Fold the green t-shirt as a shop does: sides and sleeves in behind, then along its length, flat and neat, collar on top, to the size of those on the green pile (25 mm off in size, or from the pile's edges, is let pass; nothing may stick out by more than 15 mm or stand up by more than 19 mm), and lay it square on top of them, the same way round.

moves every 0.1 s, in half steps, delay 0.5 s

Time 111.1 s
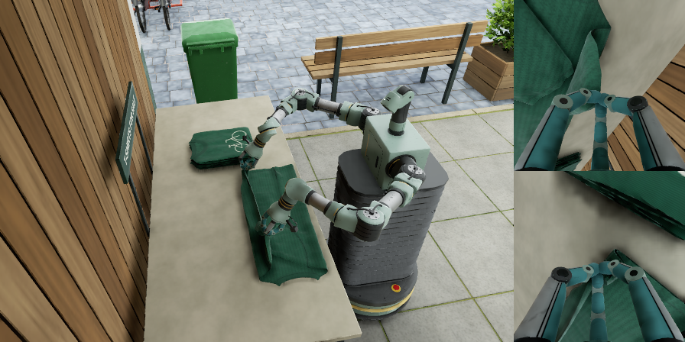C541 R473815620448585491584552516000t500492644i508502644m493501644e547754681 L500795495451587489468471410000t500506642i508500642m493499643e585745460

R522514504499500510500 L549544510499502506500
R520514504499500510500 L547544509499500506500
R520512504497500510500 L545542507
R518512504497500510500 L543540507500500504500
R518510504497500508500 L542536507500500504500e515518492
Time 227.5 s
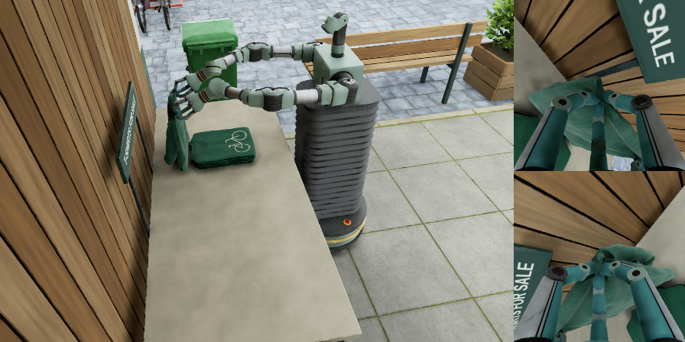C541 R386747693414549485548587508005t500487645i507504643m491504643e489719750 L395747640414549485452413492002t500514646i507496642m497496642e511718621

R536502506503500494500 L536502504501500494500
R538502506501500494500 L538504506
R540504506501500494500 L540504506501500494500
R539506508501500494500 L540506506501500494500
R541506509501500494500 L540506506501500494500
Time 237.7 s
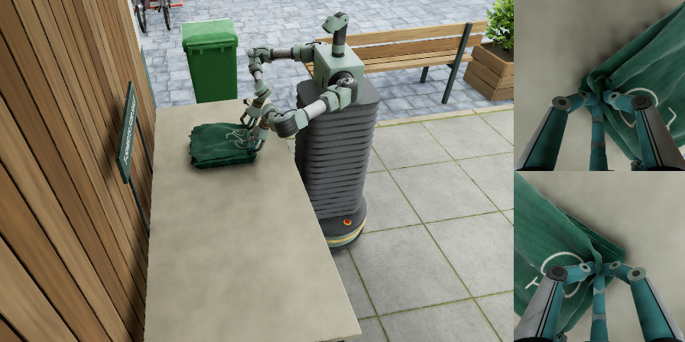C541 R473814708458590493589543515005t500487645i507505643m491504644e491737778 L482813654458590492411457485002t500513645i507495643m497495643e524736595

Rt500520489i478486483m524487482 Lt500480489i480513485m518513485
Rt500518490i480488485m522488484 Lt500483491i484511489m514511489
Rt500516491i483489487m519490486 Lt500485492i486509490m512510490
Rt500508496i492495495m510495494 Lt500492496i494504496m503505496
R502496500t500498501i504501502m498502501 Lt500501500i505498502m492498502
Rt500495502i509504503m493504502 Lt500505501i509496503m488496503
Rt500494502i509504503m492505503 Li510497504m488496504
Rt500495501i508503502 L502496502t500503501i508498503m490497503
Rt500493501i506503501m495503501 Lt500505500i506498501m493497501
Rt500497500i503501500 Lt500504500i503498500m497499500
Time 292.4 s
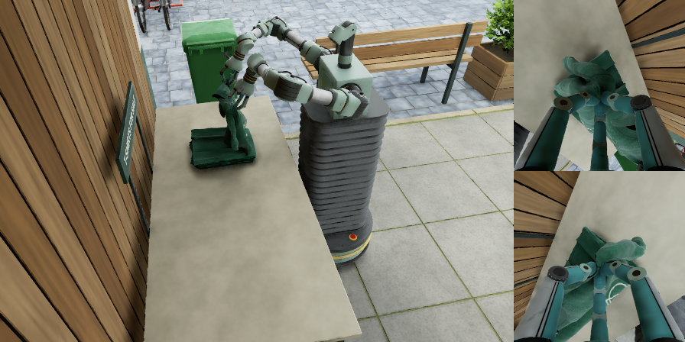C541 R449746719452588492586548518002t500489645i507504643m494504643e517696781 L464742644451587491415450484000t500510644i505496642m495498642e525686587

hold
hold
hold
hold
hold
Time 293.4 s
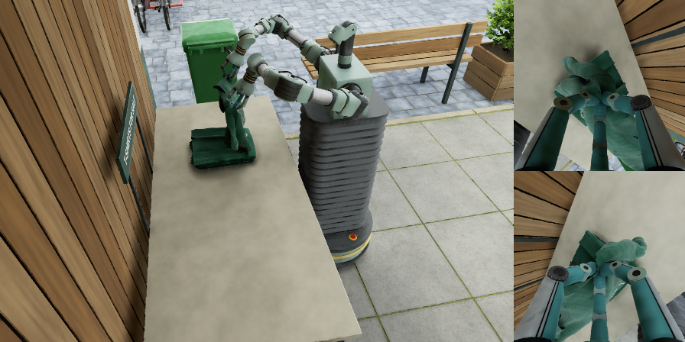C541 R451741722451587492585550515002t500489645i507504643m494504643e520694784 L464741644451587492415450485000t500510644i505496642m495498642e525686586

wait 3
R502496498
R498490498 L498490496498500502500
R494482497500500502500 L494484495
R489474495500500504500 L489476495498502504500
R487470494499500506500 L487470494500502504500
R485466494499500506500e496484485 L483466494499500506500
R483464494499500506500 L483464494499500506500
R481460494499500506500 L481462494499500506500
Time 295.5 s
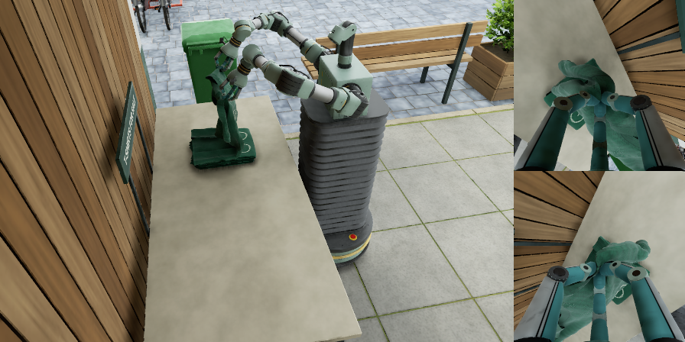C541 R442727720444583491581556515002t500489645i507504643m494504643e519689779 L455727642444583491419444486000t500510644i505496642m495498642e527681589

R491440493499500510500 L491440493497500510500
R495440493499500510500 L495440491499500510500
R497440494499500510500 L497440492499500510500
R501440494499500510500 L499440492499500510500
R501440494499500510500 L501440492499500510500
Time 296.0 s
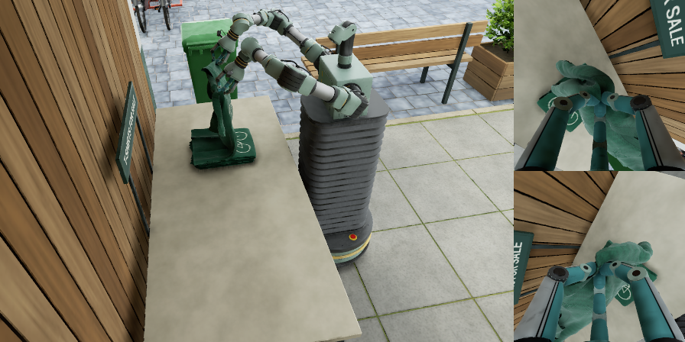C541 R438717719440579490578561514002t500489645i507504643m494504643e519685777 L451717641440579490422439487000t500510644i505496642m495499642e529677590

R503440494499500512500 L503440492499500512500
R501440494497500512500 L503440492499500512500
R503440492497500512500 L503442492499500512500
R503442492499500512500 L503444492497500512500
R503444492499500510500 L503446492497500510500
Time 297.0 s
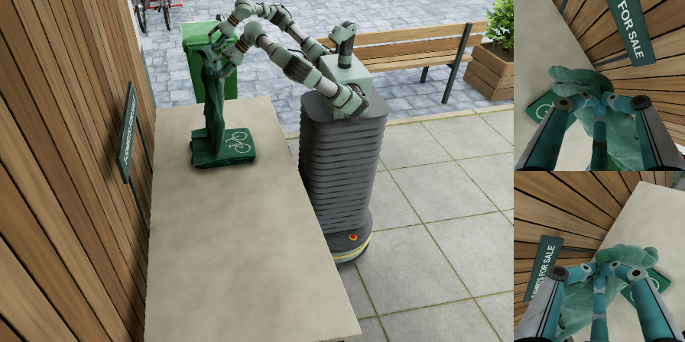C541 R436694717430570488569571512002t500489645i507504643m494504643e522678773 L449695639429570488431428489000t500510644i505496642m495499642e534669593

R505458492499500508500 L505458492499500508500
R505462492499500508500 L505462492499500508500
R505464492 L505466494
R505468494499500506500 L505468494499500506500
R505476494 L505476494
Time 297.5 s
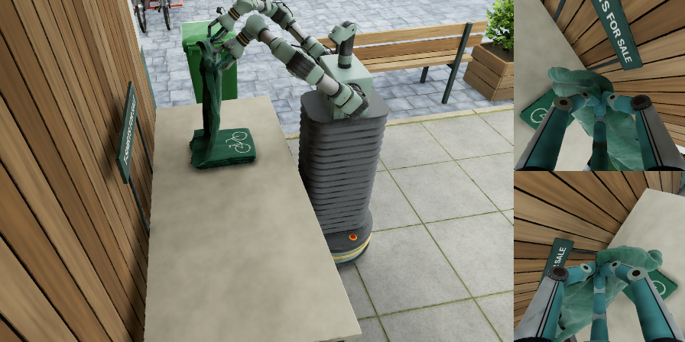C541 R436685716425565487564576511002t500489645i507504643m494504643e523675771 L449685638426566487435424489000t500510644i505496642m495499642e537665594

hold
Lm523512481
hold
hold
hold
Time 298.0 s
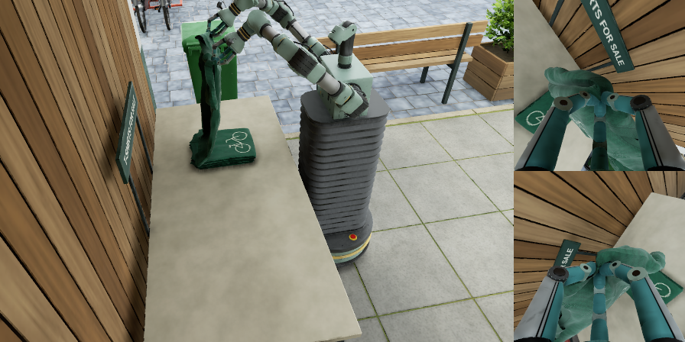C541 R436678714423562487561578511002t500488645i507504643m494504643e524672769 L449678637423562487439422490000t500510644i505496642m495499642e539663594

R504494498e501494494 L504496498
R504486498e501486494 L504488498e495494506
R504470498e499472494 L504472498e495480506
R504452498e497460494 L504454498e495462506
R504436498e495446491 L504436498e495450508
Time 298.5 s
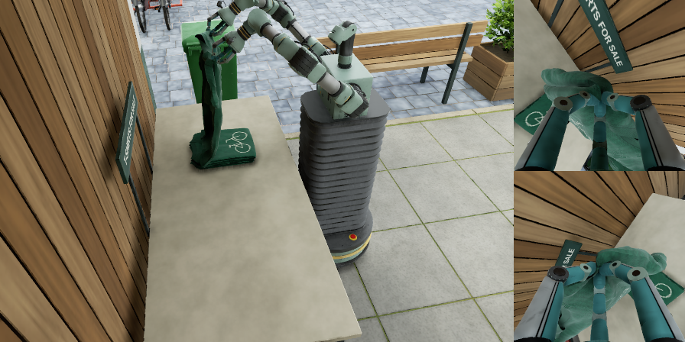C541 R436677714422562487561579511002t500488645i507504643m494504643e524672769 L449677637422562487439421490000t500510644i505496642m495499642e540663594

R504428496e495440491 L504428496e495444509
R504432496e495440491 L504432496e495444508
R504436496e495444493 L504438496e495446506
R504444498e494448497 L504446496e494448503
R502444498e494448497 L504444498e494448503
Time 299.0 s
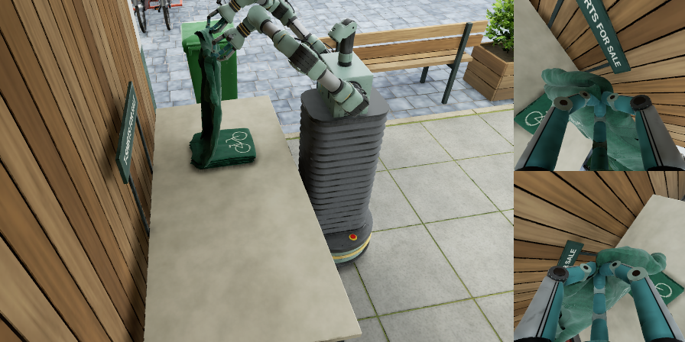C541 R436673714422562487561579511002t500488645i507504643m494504643e525668769 L449673637422562487439421490000t500510644i505496642m495499642e540660595

R502442498e494446497 L504442498e494448503
R504442498e494446497 L504442498e494448501
R504442498e494446497 L504444496e494448501
R504448498e494448499 L504448496e492450499
R504458498e494454501 L504458496e490456497
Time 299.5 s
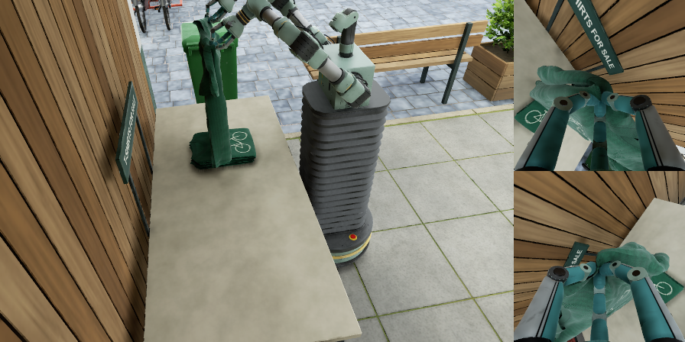C541 R436660714422562487561579511002t500488645i507504643m494504643e525657768 L449661637422562487439421490000t500510644i505496642m495499642e540648595

R504474496 Le490472497
hold
hold
hold
hold
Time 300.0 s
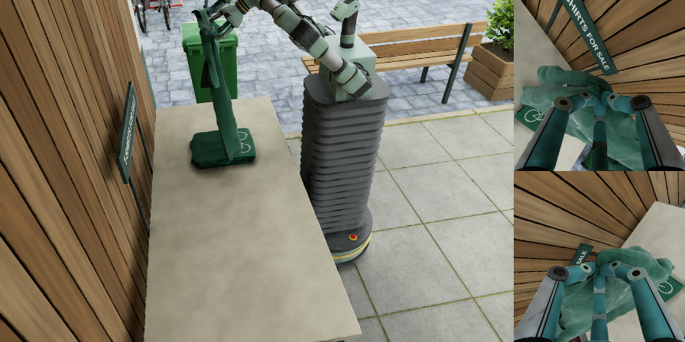C541 R436650715422562487561579511002t500488645i507504643m494504643e525646768 L449650637422562487439421490000t500510644i505496642m495499642e540637595

hold
hold
hold
R504494498
hold
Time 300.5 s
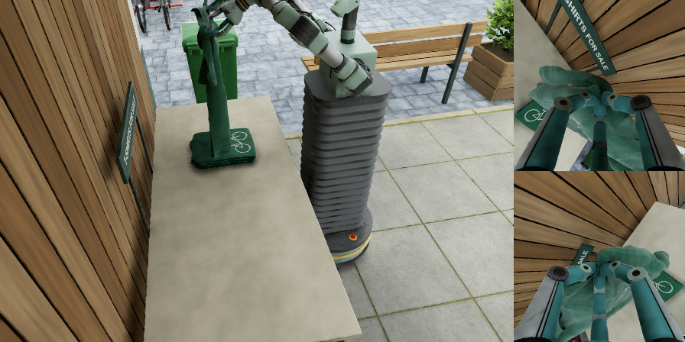C541 R436648714422562487561579511002t500489645i507504643m494504643e525642769 L449648637422562487439421490000t500510644i505496642m495499642e539633594

hold
B500501500
B499506497
B497516492
B495528486
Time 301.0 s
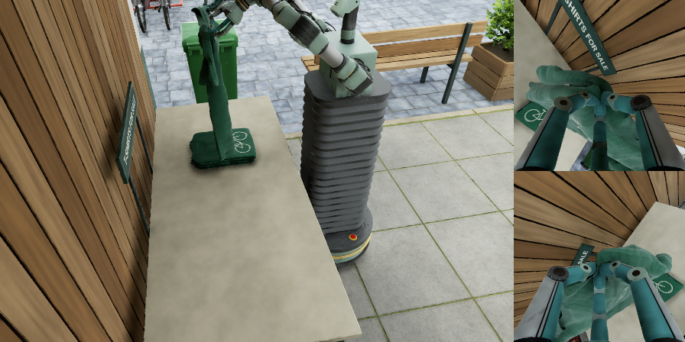C541 R436648714422562487561579511002t500489645i507504643m494504643e525642769 L449648637422562487439421490000t500510644i505496642m495499642e540633594

L510494483 B494538481
B493547477
B492554474
B491559471
B491562469
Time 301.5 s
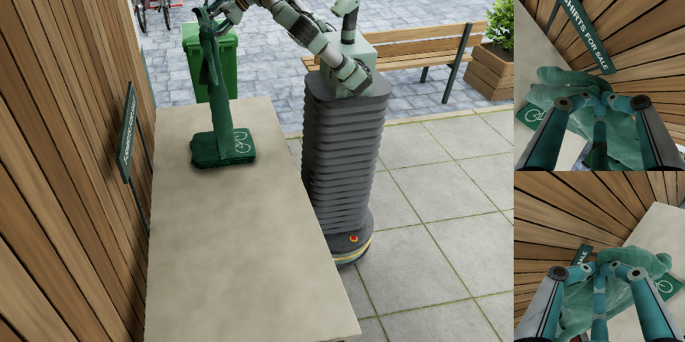C541 R437649715422562488561579510002t500489645i507504643m494504643e527642767 L449649637422562488439421491000t500510644i505496642m495499642e540634592

B491564468
B491563469
B491560470
B492555473
B493549476
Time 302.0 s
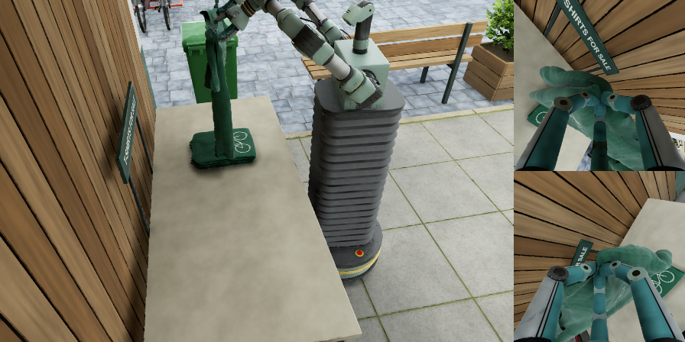C541 R451647700421561496561579505002t500489645i507504643m494504643e543641748 L455648622421562496439421496000t500510644i505496642m495499642e541634572

B494541480
B495531484
B496520490
B498509495
hold
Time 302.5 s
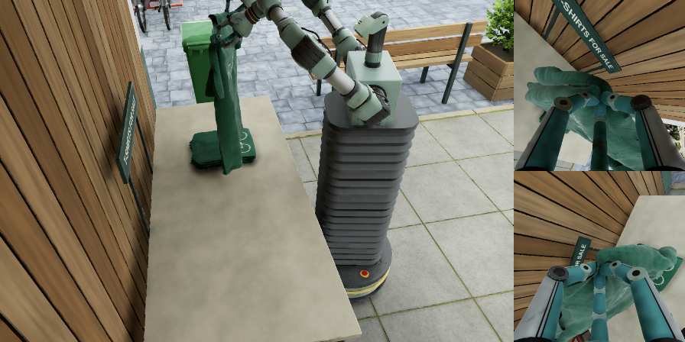C541 R464647686421562504561579498002t500489645i507504643m494504643e561642723 L459648607421562505438421503000t500510644i505496642m495499642e539634549

hold
hold
hold
hold
hold
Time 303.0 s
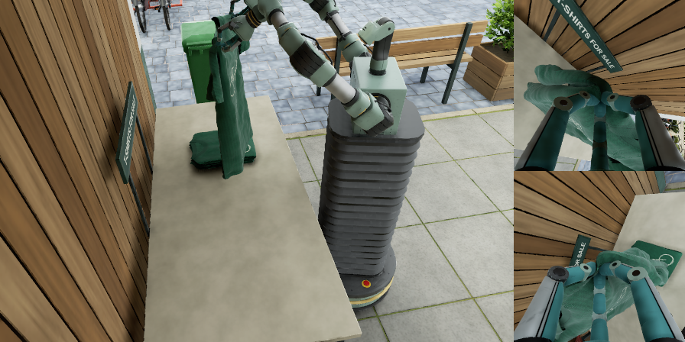C541 R468648680422562508561579495002t500489645i507504643m494504643e568642711 L460648601422562508439421506000t500510644i505496642m495499642e537634539

hold
hold
hold
hold
hold
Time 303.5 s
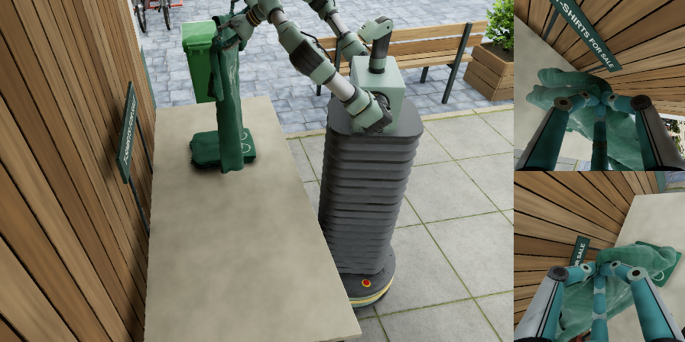C541 R468648681422562507561579495002t500489645i507504643m494504643e568642711 L460648603422562508439421506000t500510644i505496642m495499642e537633538

hold
hold
hold
hold
R506498497498502500500 L502496498498500500500
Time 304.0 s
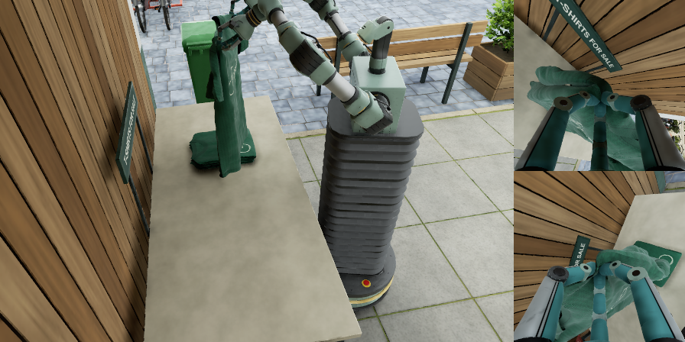C541 R468648681422562507561579495002t500489645i507504643m494504643e568642711 L460648603422562508439421506000t500510644i505496642m495499642e537633538

R508498497496504500500 L500496498496502502500
R513498495496504500500 L498496496
R515496494496506498500 L496496496494504501500
R519496492496506498500 L497496494494506501500
R521496490494508497500 L495498493494506501500
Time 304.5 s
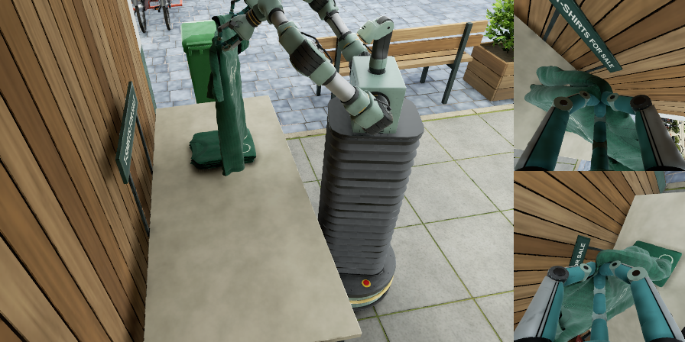C541 R468648681422562508561579495002t500489645i507504643m494504643e568642711 L460648603422562508439421506000t500510644i505496642m495499642e537633538

R523496489494508497500 L495498493492508501500
R525496489492510497500 L493498493492508501500
R525496489492510497500 L492496495490508501500
R528496487492512495500 L491496495490508501500
R532496485492512495500 L490496497488510501500
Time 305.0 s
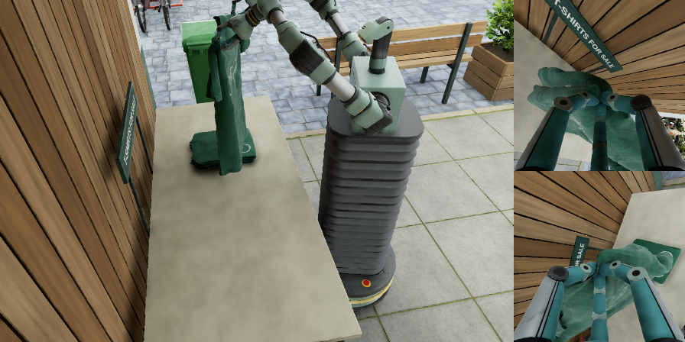C541 R470648681423563508562578491002t500489645i507504643m494504643e569641711 L459648603421561507439421510000t500510644i505496642m495499642e537633539

R534496484492512495500 L489498495488512503500
R536496484491514495500 L489498495486512502500
R536496482491516495500 L487498494486512502500
R538496480489516495500 L486496496486512502500
R539496478489516495500 L484498498486514502500
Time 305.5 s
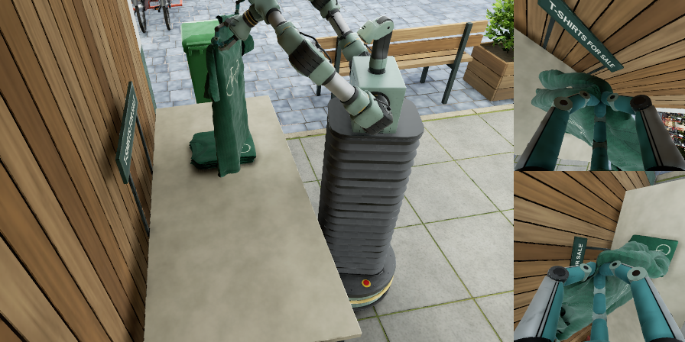C541 R475648679425565510563576482002t500489645i507504643m494504643e571640710 L457648602422562508440422518000t500510644i505496642m495499642e537634539

R541498476489518495500 L486498500484514502500
R541496474489518495500 L484498500484514502500
R541498472489520495500 L486498500484514502500
R543498473487520494500 L486498500484516502500
R544498471487520494500 L486500502481516504500
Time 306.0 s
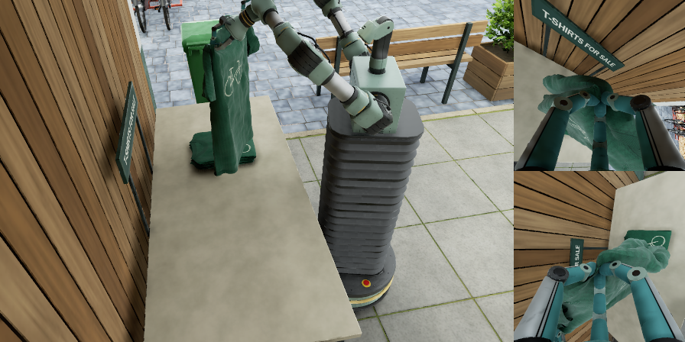C541 R481648676428568513563572471002t500489645i507504643m494504643e573637709 L454648602422562509443423530000t500510644i505496642m495499642e536635540

R544498469487520494500 L485500504481516504500
R544500467487520494500 L485500506481516504500
R544500467487522494500 L485500506482516502500
R544500465487522494500 L487502509482516502500
R542500465487522494500 L487502509479518504500
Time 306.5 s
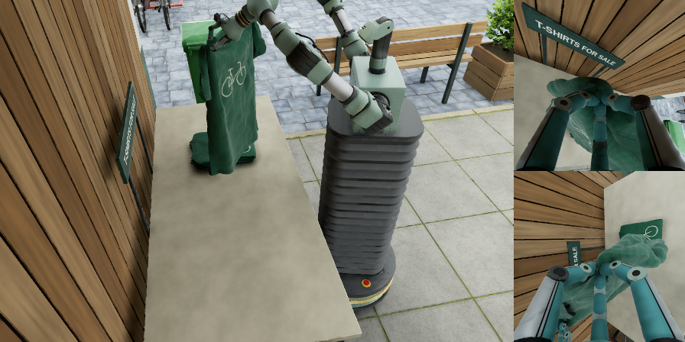C541 R489648672432572516561567457002t500489645i507504643m494504643e575634707 L450648603422562510448427544000t500510644i505496642m495499642e535636542

R542502463487522494500 L489502511479518504500
R541502460487522494500 L489504511479518504500
R541502460487524494500 L491504511481516504500
R539502460489524495500 L490504513481516504500
R537504460489524495500 L490504513481516504500
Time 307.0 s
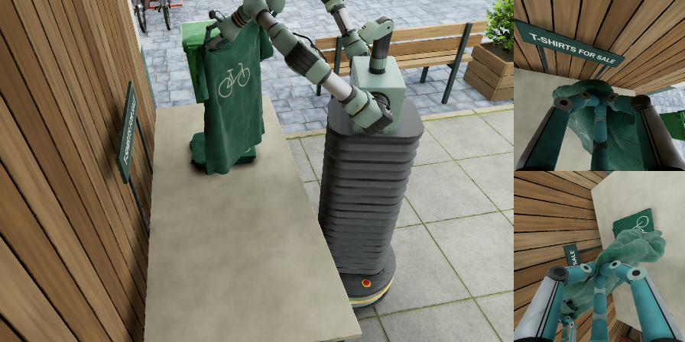C541 R497649666437576519556560443002t500489645i507504643m494504643e577631704 L447649605422562510455433559000t500510644i505496642m495499642e534637546

R537504460489522495500 L492504513481516504500
R535506460488522497500 L494506513482516502500
R535504460488522497500 L496506516482516502500
R533504459488522497500 L496506516482516502500
R531504459488522497500 L498506516483516504500
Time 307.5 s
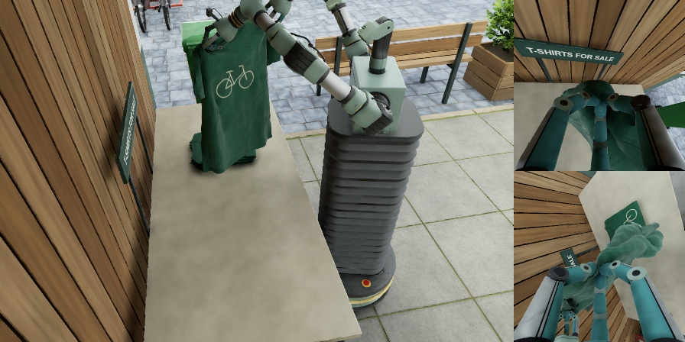C541 R504650659443580521548553430002t500489645i508504643m494504643e577627700 L444650608422561511464441572000t500510644i505496642m495499642e533638549

R529506461488520497500 L498506516483514504500
R527506461488520497500 L500506514483514504500
R524506462491518495500 L500506514486514502500
R524506464490518497500 L502506514486514502500
R522504464490518497500 L502506514486512502500
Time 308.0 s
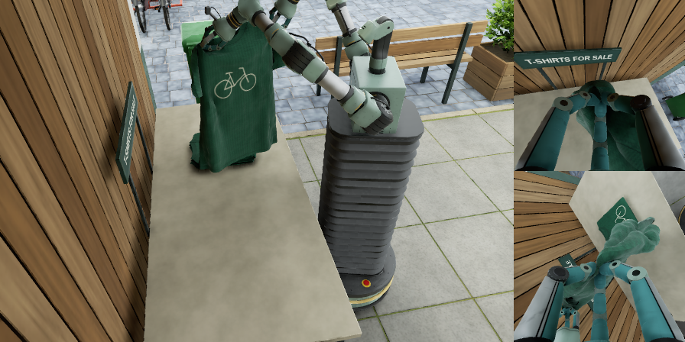C541 R510652651449583523538546419002t500489645i508504643m494505643e576625695 L443652611422562512473450582000t500510644i505496642m495499642e532639553

R520504466492518497500 L502504514486512502500
R520504468492516497500 L503504512488510503500
R518504470492516497500 L503504512488510503500
R515504472492514497500 L505504511490510503500
R515504474494512497500 L505504511490510503500
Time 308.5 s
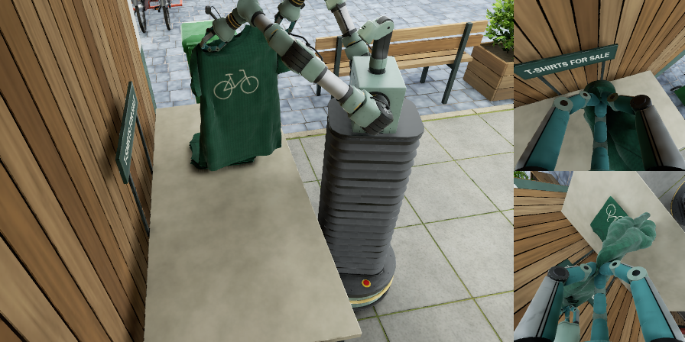C541 R515653644454586523528539412002t500489645i508504643m495505643e575623690 L442653615422562513483459589000t500510644i505496642m495499642e531641556

R513502477494512497500 L505504509492508503500
R512502479496510500500 L505504509492508503500
R512502481496510500500 L505502507494506501500
R510502483496508500500 L505502507494506501500
R510500485496506500500 L506500505494504501500
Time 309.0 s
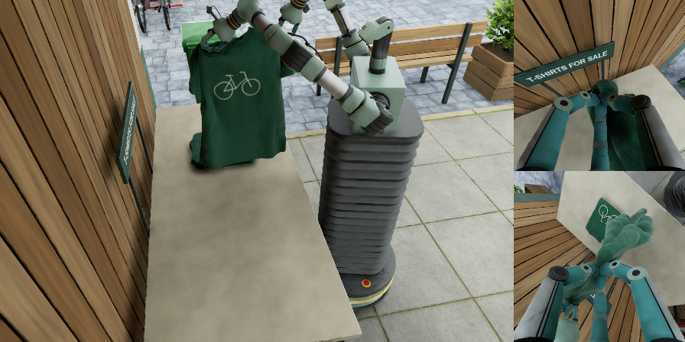C541 R518655639458588523519533408002t500489645i508504643m495505643e573622686 L442655618422562514490466594000t500510644i505496642m495499642e531641559

R508498487496506500500 L506500503496504502500
R507498491
L504498498
hold
hold
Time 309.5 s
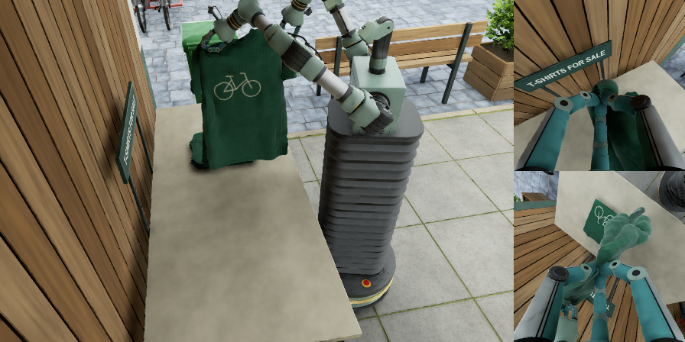C541 R520656635460589523513531406002t500489645i508504643m495505643e572621683 L442656620422562514495471596000t500510644i505496642m495499642e531642560

hold
hold
hold
R504498498
hold
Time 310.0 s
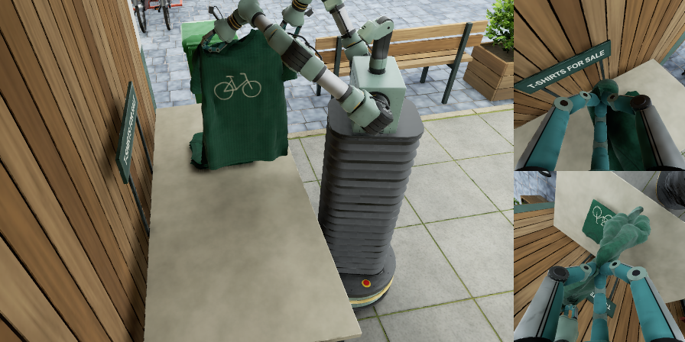C541 R520656634461589523511529405002t500489645i508504643m495505643e571621682 L442656621422561514496473596000t500510644i505496642m495499642e531642560

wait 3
R504506496 L505506494
R505514492500500498500 L505514492498500498500
R505522489 L505524489
R506528487 L504528486
R506530485 L504530482500500498500
R506530483498500498500 L506530481500500496500
R506530479 L506530479
R509530477 L507530477498500496500
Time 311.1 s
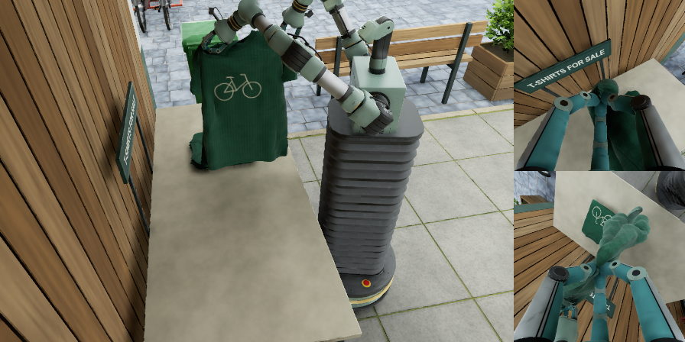C541 R520657634461589523511529405002t500489645i508504643m495505643e570622682 L442657620423562514496473596000t500510644i505496642m495499642e531642559

R509532473496500498500 L507530473
R510532469 L509530471496500496500
R510530465494500497500 L510530465496498496500
R510530461494500495500 L510530461496498496500
R511530459 L509532457496498496500
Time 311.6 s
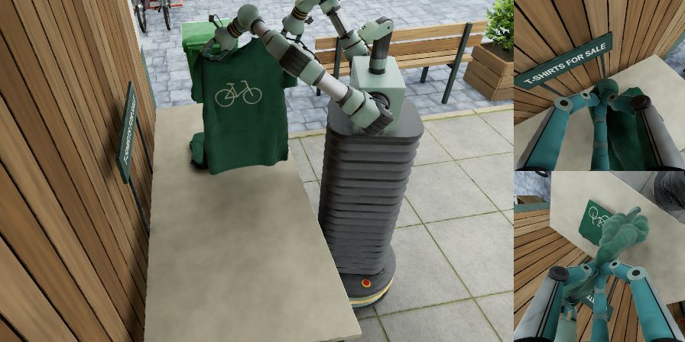C541 R521664631462590522511529405002t500489645i508504643m495505643e567624682 L443664617424564514495473596000t500510644i505496642m495499642e529643554

R511532455494500495500 L509532455498500496500
R511532453 L509532453499500494500
R511534453494498495500 L511532453497500494500
R511536453494498495500 L511534453497498494500
R511538453492500495500 L511536453497498494500
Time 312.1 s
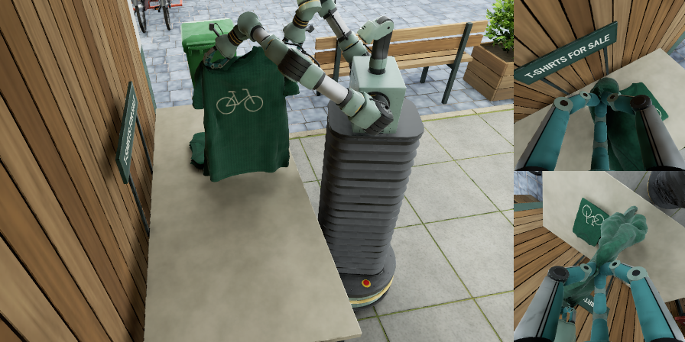C541 R522670624464591520512526404002t500489645i508504643m495505643e561627680 L444670611426566512494475597000t500510644i505496642m495499642e528644548

R511538455492500495500 L511540453497498494500
R513540455492500495500 L511540453495498491500
R513540455493500493500 L511542453495498491500
R513542453493498493500 L511540453495500491500
R511542453493500493500 L511542453495500491500
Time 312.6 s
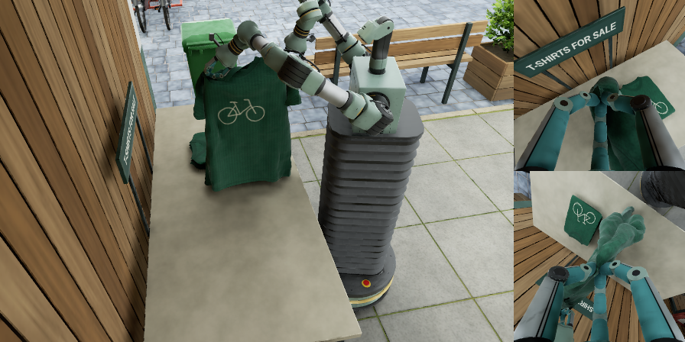C541 R523678615466593517513522403002t500489645i508504643m495505643e555630675 L445677602429569511493477597000t500510644i505496642m495499642e527645539

R511544453495500493500 L511542453495500491500
R512544451493500493500 L511542453495498491500
R511544453493498493500 L511544453495498491500
R511544453493498493500 L512544451495498491500
R511544453492498495500 L511544453495498491500
